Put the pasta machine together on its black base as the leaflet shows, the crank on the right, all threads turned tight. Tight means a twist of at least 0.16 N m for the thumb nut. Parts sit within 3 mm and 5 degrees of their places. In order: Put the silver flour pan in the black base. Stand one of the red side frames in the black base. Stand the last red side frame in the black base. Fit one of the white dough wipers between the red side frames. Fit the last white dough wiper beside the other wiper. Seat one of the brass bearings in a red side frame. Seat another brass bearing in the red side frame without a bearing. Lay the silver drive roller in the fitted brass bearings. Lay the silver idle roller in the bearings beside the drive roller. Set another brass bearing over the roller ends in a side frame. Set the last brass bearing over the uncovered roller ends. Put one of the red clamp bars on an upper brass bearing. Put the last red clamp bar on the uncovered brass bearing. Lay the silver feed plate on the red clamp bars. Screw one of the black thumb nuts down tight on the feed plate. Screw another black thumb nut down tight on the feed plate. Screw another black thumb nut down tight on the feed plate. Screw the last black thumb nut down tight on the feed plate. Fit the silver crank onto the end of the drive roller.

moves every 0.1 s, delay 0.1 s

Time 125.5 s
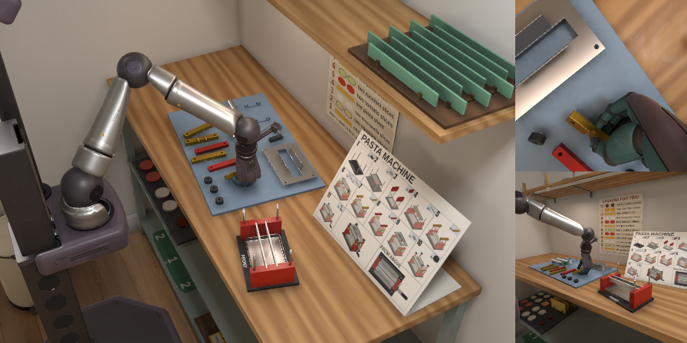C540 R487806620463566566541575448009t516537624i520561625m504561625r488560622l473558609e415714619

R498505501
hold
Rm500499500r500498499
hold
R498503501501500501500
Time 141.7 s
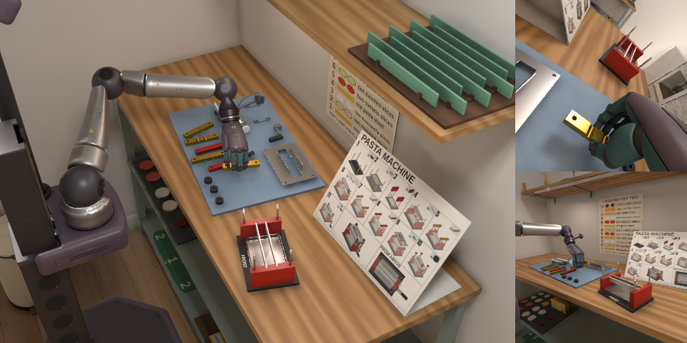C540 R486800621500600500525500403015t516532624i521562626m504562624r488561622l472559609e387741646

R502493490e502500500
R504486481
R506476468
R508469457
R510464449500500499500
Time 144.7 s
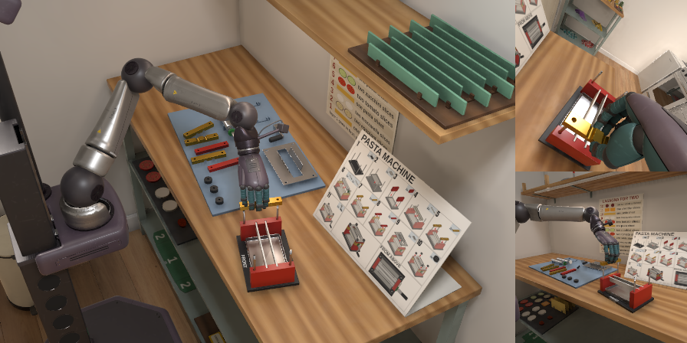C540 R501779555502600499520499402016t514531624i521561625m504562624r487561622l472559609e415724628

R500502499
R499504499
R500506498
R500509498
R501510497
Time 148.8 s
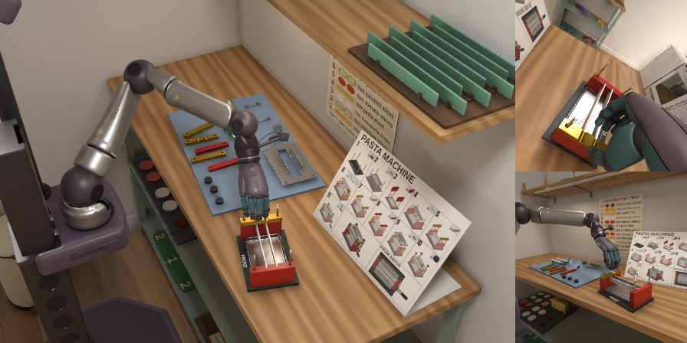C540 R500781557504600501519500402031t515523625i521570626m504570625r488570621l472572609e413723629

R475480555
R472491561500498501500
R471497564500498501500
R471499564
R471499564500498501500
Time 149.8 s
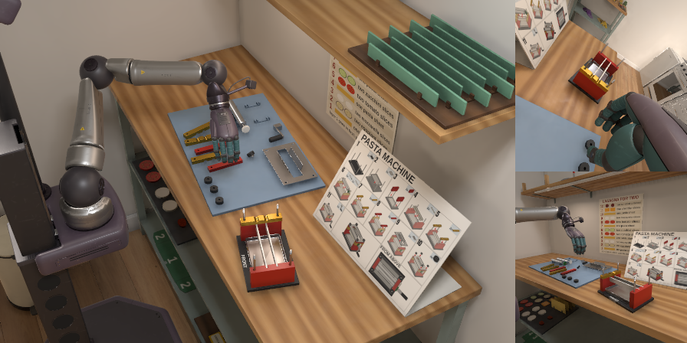C540 R478774607502600500524499403031t515523625i521570626m504570625r488570621l472572609e378730641

R471503564501498501500
R471505563500498501500
R471509563500498501500
R472513562500498501500e482517506
R472518561500498501500e485520507
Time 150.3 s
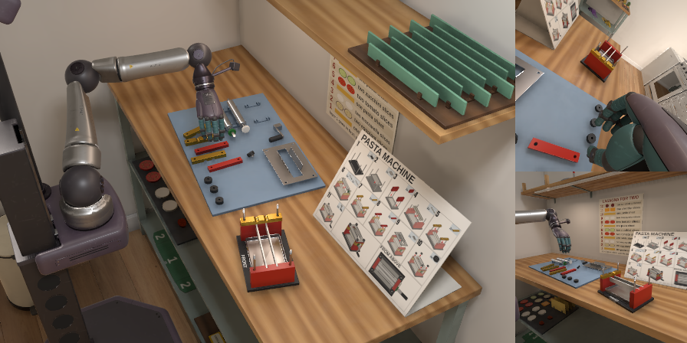C540 R467776631501600500527500404031t515523625i521570626m504570625r488570621l472572609e369734643

R473524559500498500500
R475531556500498500500
R477538552501498501500
R479544547501498501500
R483545537
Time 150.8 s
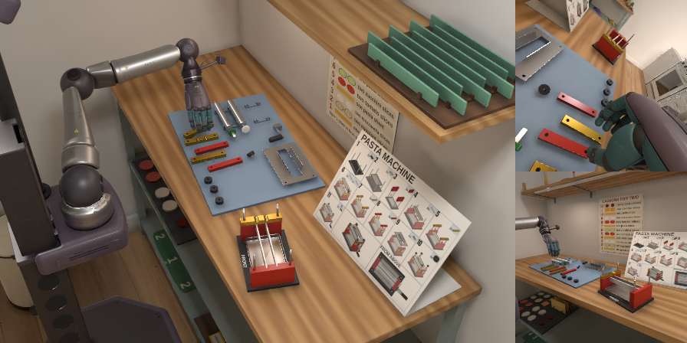C540 R455788658501600500530499405031t515523625i521570626m504570625r488570621l472572609e363744646

R487541525e497525507
R493530513
R497517505
hold
hold
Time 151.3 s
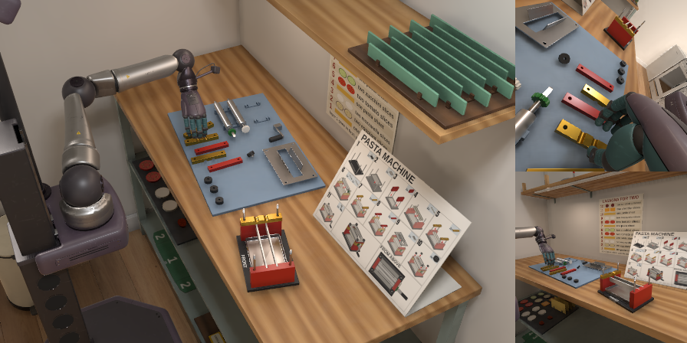C540 R451802667500600500530500405031t515523625i521570626m504570625r488570621l472572609e362751648

hold
R500506499
R500514499
R499520499
R499520498
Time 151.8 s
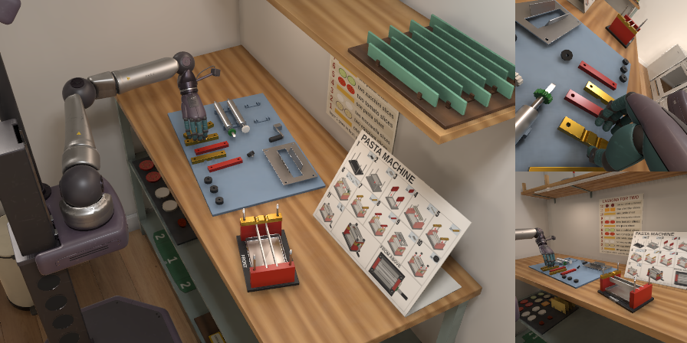C540 R451806667500600500531500405031t515523625i521570626m504570625r488570621l472572609e362753648

R499514498
hold
hold
hold
Rt500507500i500495500m500495501r500494500l500495500
Rm500490501r500490500
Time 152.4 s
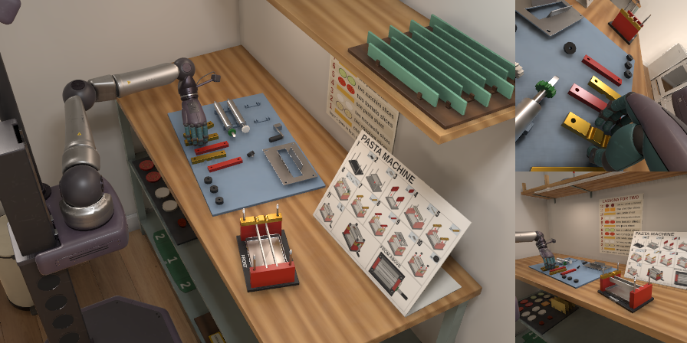C540 R451810667500600500531500405029t515525625i521569626m504569625r488569622l472571610e362754649

Ri500494500m500495500r500495500l500495500
Rt500505500i500494500m500495500r500496500l500494500
Rt500502499i500499499m500498499r500499500l500493500
Rt500507498i500498499m500497499
Rt501513496i500496498m500496498r500498499
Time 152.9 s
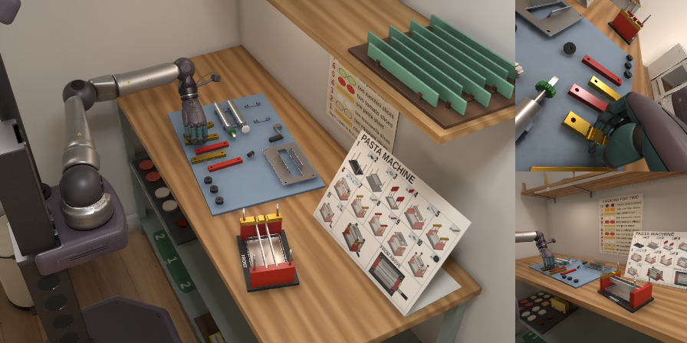C540 R451810667500600500531500405017t515530624i521563625m504562626r487562622l472561610e362754649

Rt501514496i499494498
R500498499i499494498m501495498l500499500
R500491499
R500482499
R500472499
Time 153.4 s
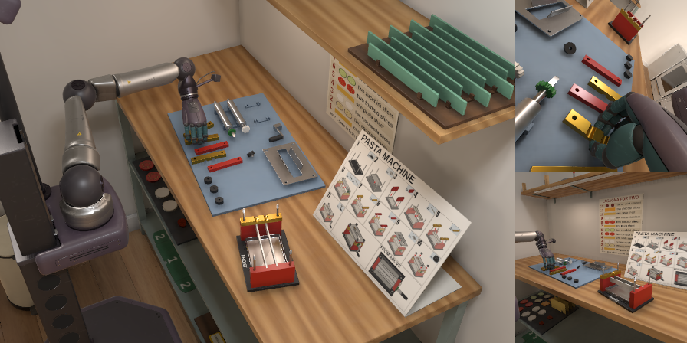C540 R451808667500600500531500405015t516532624i520562625m504562625r487561621l472559610e362753649

R499469499
R499475499
hold
hold
hold
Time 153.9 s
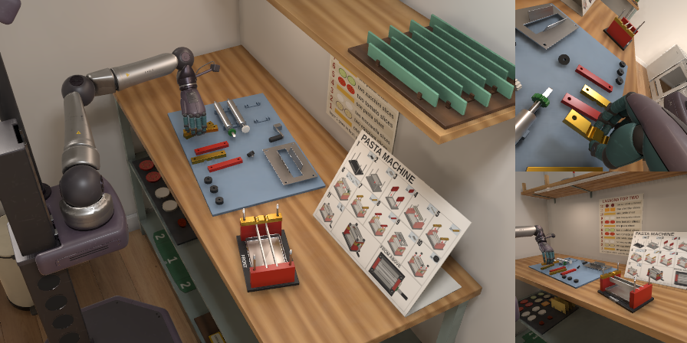C540 R450800667500600500531500405015t516532624i520562625m504562625r487561621l472559610e363749648

hold
R504495488e498502500
R508491476t499512496i500493498m500495498
R514486458
R518482446500501500500
R521479437
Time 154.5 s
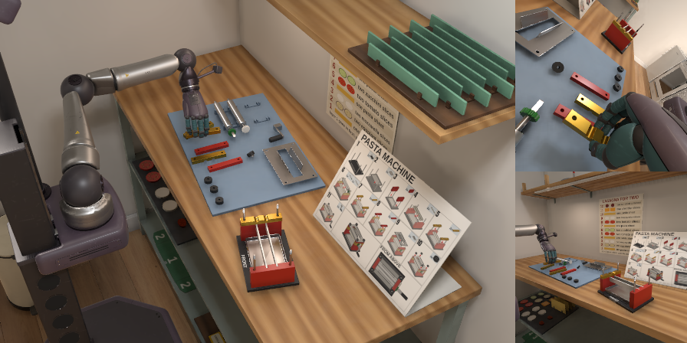C540 R455796657500600500530500405015t516532624i521562625m504562625r487561621l472559610e362747647

R523478434e505483495
R523478432499501499500e508485496
R523478432e511485496
R523478432e515482495
R523478432500501499500e519482495
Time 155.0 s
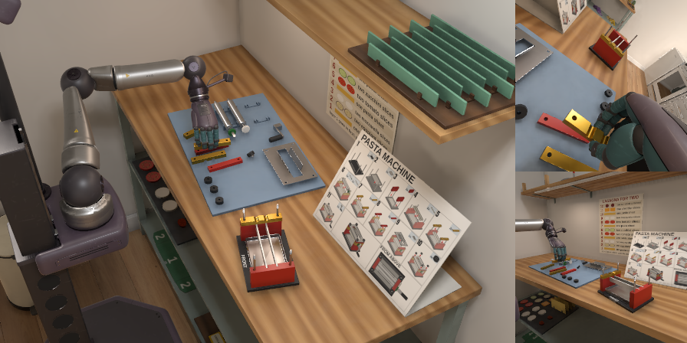C540 R465788630501600500529500404015t516532624i521562625m504562625r487561621l472559610e366739645

R523478432
R523479432500502499500
R523480432
R524482431
R524483431
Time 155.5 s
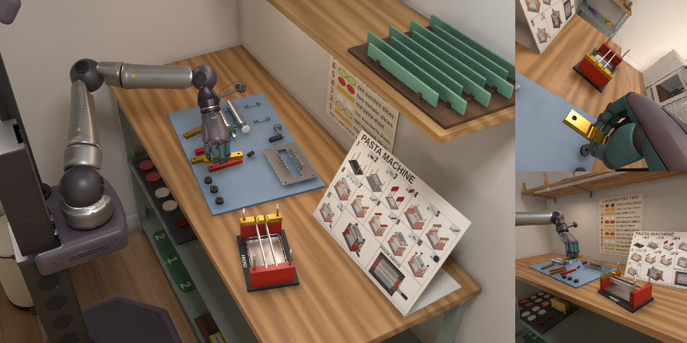C540 R475780602501600500528500404015t516532624i521562625m504562625r487561621l472559610e376730641

R524485431500501499500e539483488
R524487430
R524489430500502499500
R524491430
R524492430
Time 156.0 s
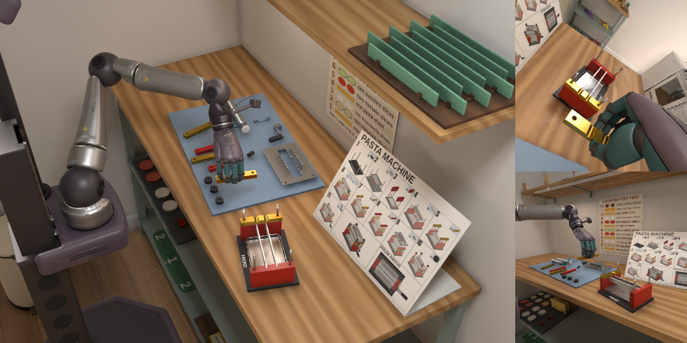C540 R485775577501600500526500403015t516532624i521562625m504562625r487561621l472559610e390724637

R524494430
R524496429499501499500
R524498429
R524498429e550495466
R524499430500501499500
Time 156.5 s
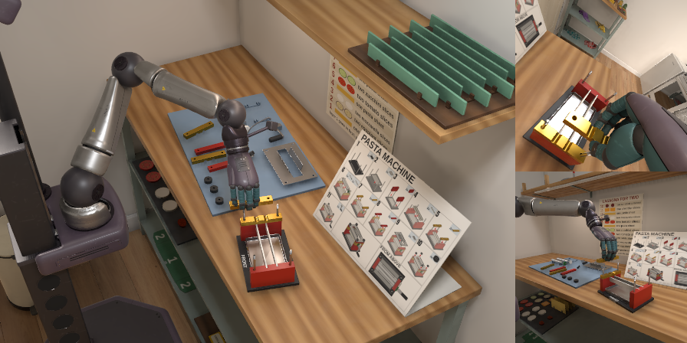C540 R496774545502600500525500403015t516532624i521562625m504562625r487561621l472559610e414717623

R524500430
R523501432500501499500
R522503435500501499500
R517508448
R512513464500501499500
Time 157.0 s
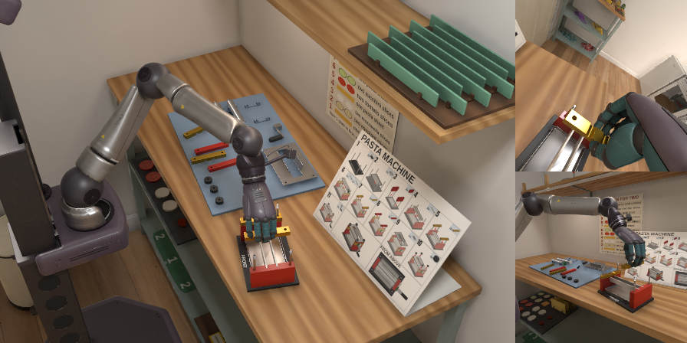C540 R506775518502600500524500403015t516532624i521562625m504562625r487561621l472559610e432717606

R506511481
hold
R500501498t498512497i500493498
hold
hold
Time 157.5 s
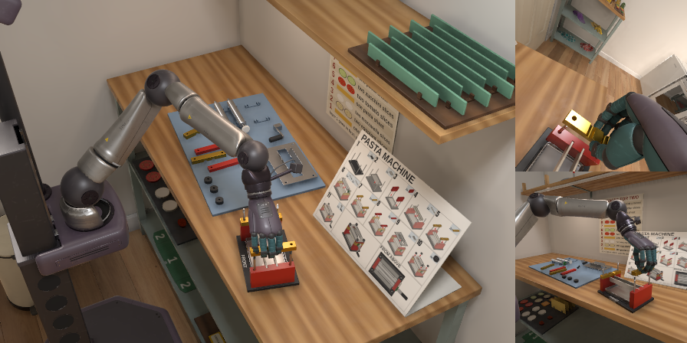C540 R508778513503600500523500403016t515531624i521562625m504562625r487562621l472559610e436718602

hold
hold
R498499501
hold
hold
hold
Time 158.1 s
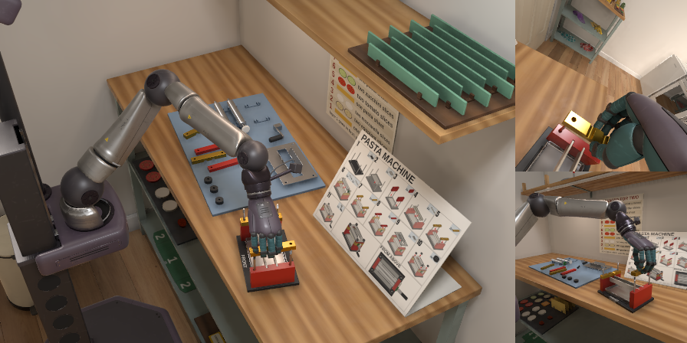C540 R508778514503600500523499403016t515531624i521562625m504562625r487562621l472559610e435718603

hold
R499499499500501500500t500512496m500495498
R499499499501502500500
R500500499
R500500499502502500500
R500501499502502501500
R499502499
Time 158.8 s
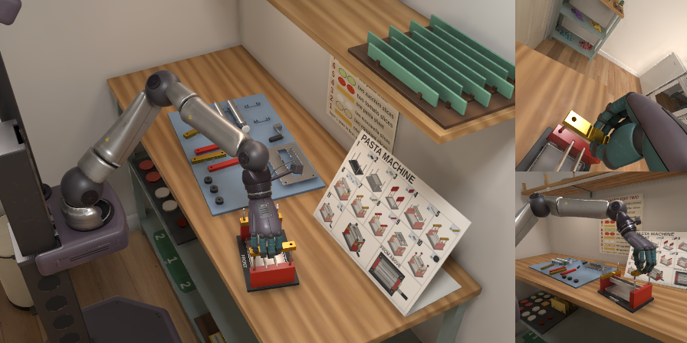C540 R508779513503600501521500402016t515531624i521562625m504562625r487562621l472559610e436718602

R499504499501502500500
R499505499
R499508499
R500510498500500500500
R500509498
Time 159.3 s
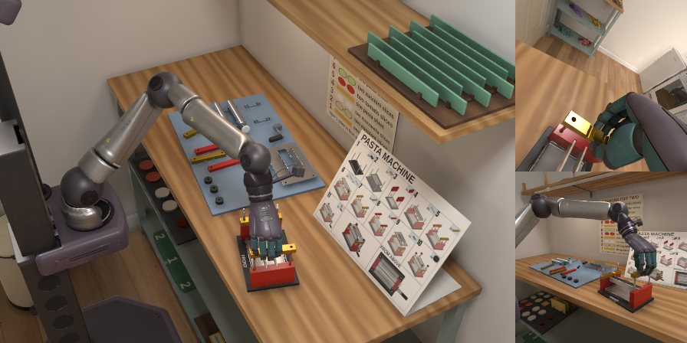C540 R508781513502600502519502402016t515531624i521562625m504562625r487562621l472559610e437719602

R500507499
R498504501t501512496r500499500
R496503502
R497503502
R499503500
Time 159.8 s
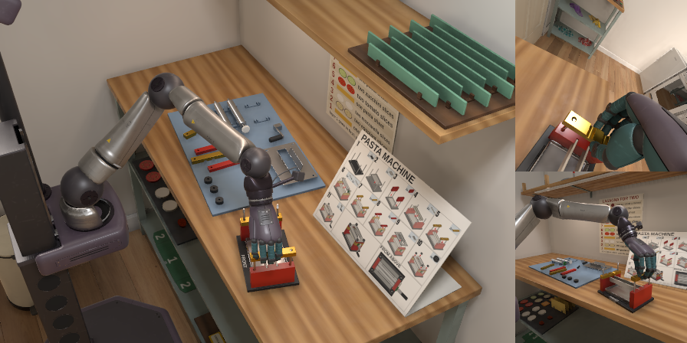C540 R508784513502600502519502402015t515531624i521562625m504562625r487562621l472559610e438720602

hold
hold
hold
hold
R499508500
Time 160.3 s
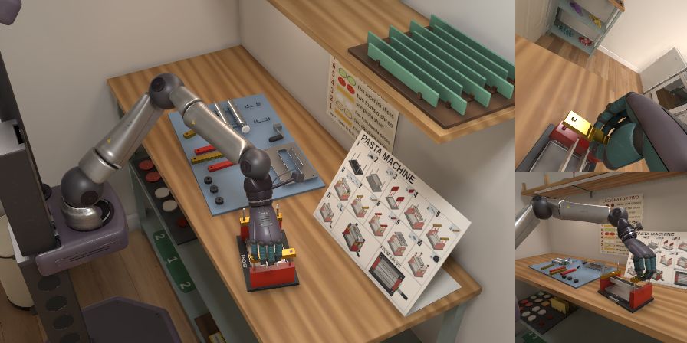C540 R508785513502600502519502402015t515531624i521562625m504562625r487562622l472559610e438720602

R499517500499500500500e506510505
R499525500e508513505
R499526500e508512504
R499518500e505508502
hold
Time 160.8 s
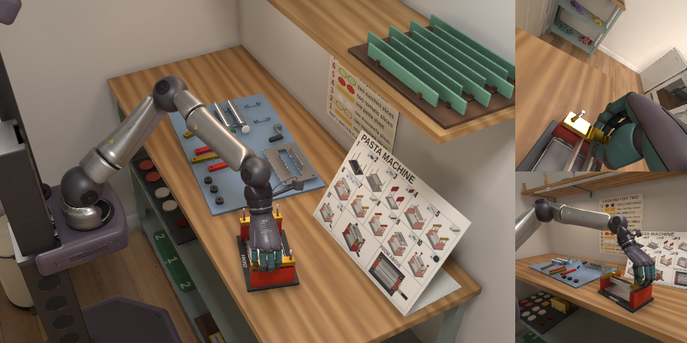C540 R508793513502600501519501402015t515531624i521562625m504562625r487562622l472559610e440724604

hold
hold
hold
R499500499t501506499i500497499m500498499
Rt500499500i500499500m500499500r500499500
R499499499t500498500i500502500m500502500r500502500l500502500
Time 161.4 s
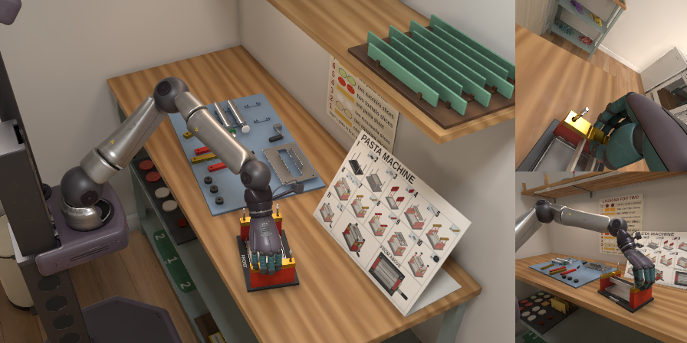C540 R508794513502600501519501402016t515530624i521562625m504562625r487562622l472559610e441724604

R499499500t500497500i500505500m500505500r500505500l500505500
Rt500494500i500508500m500509500r500509500l500511500
Ri500506500m500507500
Rt500497500m500503500l500508500
hold
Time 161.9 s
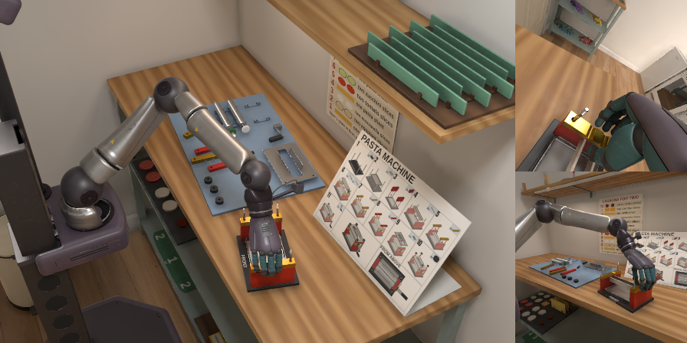C540 R508794513502600501519501402031t515524624i521570625m504570625r487570622l472570610e441724604

hold
Ri500500501
R499495499
R499489500
R499476500
R499460501500499499500
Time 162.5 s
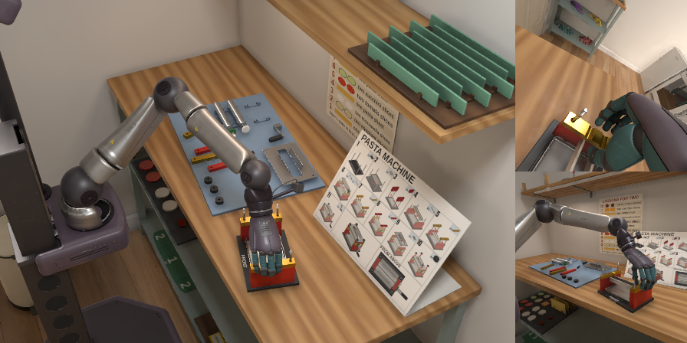C540 R508792513502600501519501402032t515523624i521570626m504570625r487571622l472573610e440723603

R497451511500496499500
R493453529500492500500
R489466548500487500500e460478524
R487481561500484500500
R485492566500482500500
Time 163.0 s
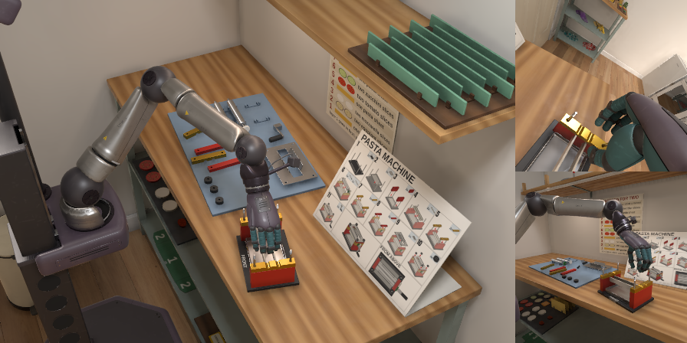C540 R506776523502600502529501404032t515523624i521570626m504570625r487571622l472573610e427714609

R485497568500481501500
R484499569500481501500
R485499569500481501500
R484499570500481500500e448492518
R485499569500481500500e450494515
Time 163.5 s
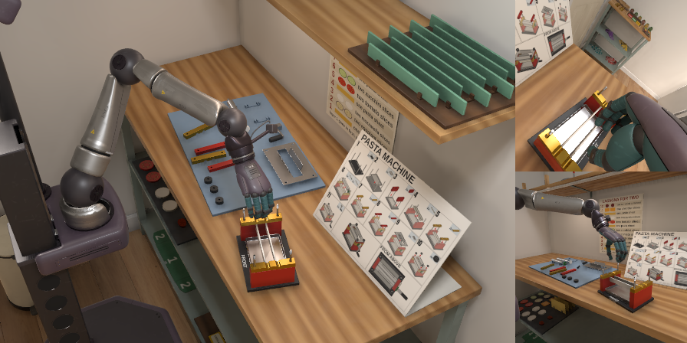C540 R500774552501600501553501415032t515523624i521570626m504570625r487571622l472573610e405709619

R484500569500481500500e451495512
R485500569500481501500e454495508
R485499569500480501500e457496505
R485499569500481501500
R485499568500481500500
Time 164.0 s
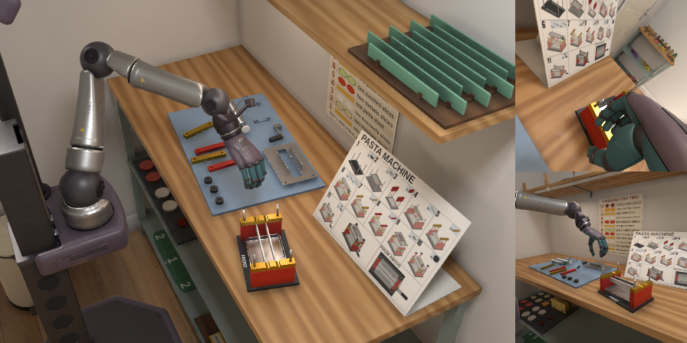C540 R493774581501600501574500433032t515523624i521570626m504570625r487571622l472573610e385707622

R485499568501481500500
R485499569501481500500
R485499569501481500500
R485499569500481500500
R484500568500481500500
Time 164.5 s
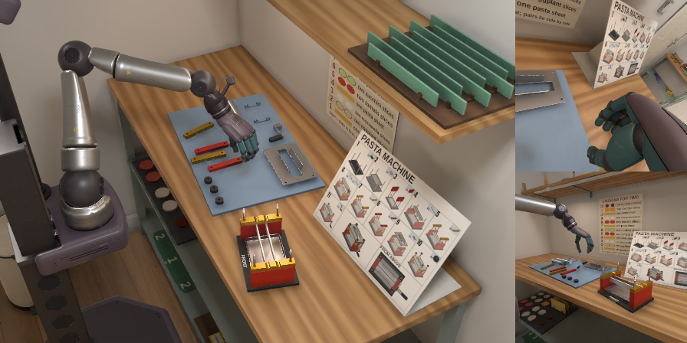C540 R488774607500600501588500453032t515523624i521570626m504570625r487571622l472573610e375707622

R484500568500481500500
R485501569500480500500e487503502
R485503568500480500500
R485506569500481500500
R485509568500481500500
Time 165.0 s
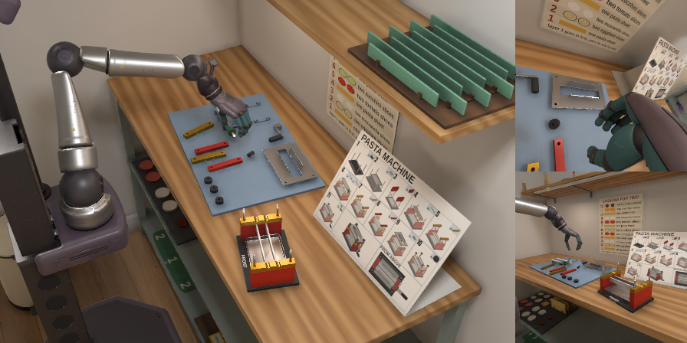C540 R480775639500600500598500482032t515523624i521570626m504570625r487571622l472573610e367708623

R485511568500481500500
R485514567501481500500
R485518565501482500500
R486523564501482500500e506515515
R486527562500483500500
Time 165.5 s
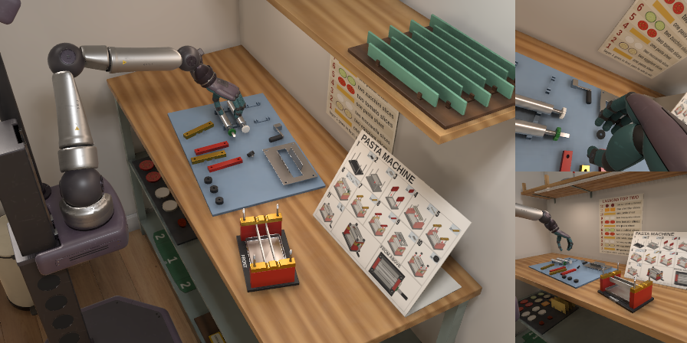C540 R474781667500600500600500508032t515523624i521570626m504570625r487571622l472573610e368711626

R487531561500483500500
R487534558500484500500
R489535548501486500500
R492534533501490500500
R495526518
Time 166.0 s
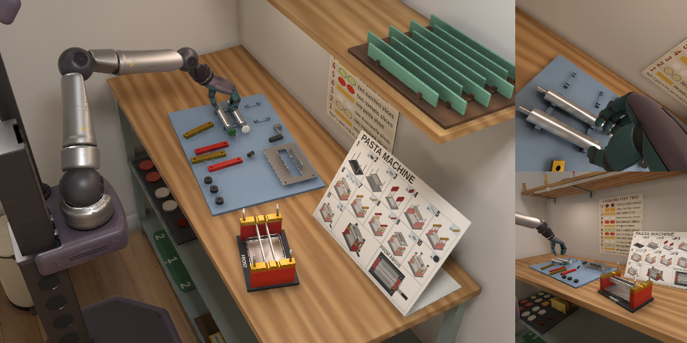C540 R469794691500600499595500531032t515523624i521570626m504570625r487571622l472573610e372719634

R498515507
hold
hold
hold
hold
hold
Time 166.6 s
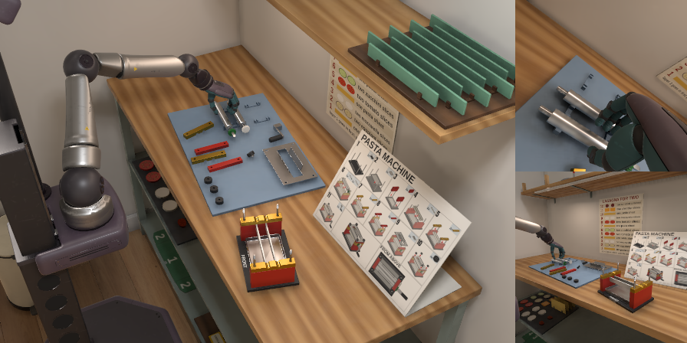C540 R468800695500600500594500534032t515523624i521570626m504570625r487571622l472573610e373721635

R500498498
R500498497
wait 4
R498507498
R498514498500500499500
R497521498
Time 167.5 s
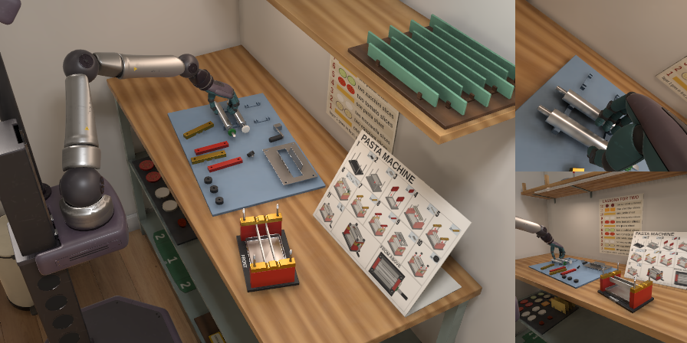C540 R468800694500600500594500534032t515523624i521570626m504570625r487571622l472573610e373721635

R498520499
R499514499
hold
hold
hold
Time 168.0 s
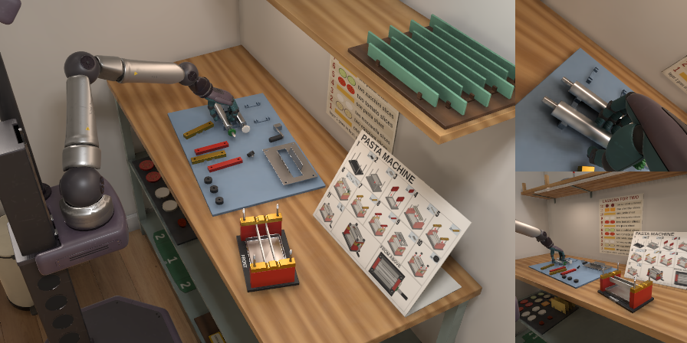C540 R468807694501600500594499534032t515523624i521570626m504570625r487571622l472573610e373723637

hold
Rm500501500
hold
Rt500504500i500493499r500495500l500490500
Rm500500501
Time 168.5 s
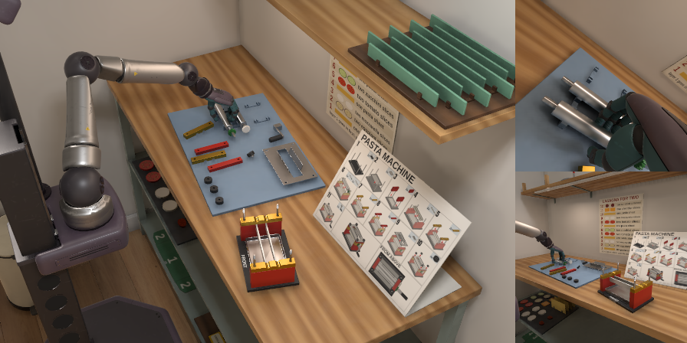C540 R468807694501600500594499534031t515524624i521570626m504570625r487571622l472573610e373723637

Rt500504500i500499500m500500501r500498500l500494499
Rt500504500m500501500r500501500l500498499
hold
Rt500504500
Rt500499500i500497499m500499500r500499499l500501500
Rt500505499i500494499m500498500r501498499
Rt501514496i499490498m500495499r501497499
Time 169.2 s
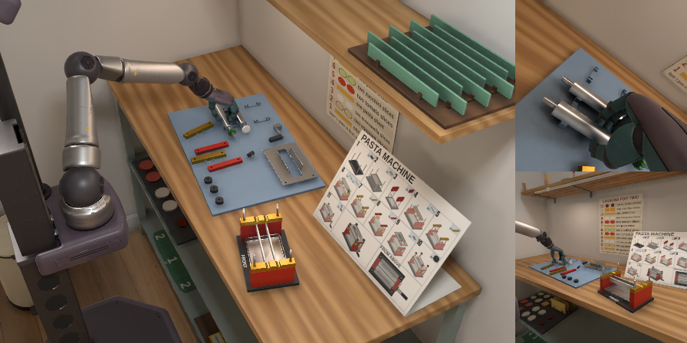C540 R468807694501600500594499534024t515531624i521569626m504570625r487570622l472564609e373723637

Rt502522492i499485496m500493498
R499495498t502521492r500497499
R499486498t503522491i500484495m500492497l500499500
R499477498t502521492
R499468499i499484495e495492494
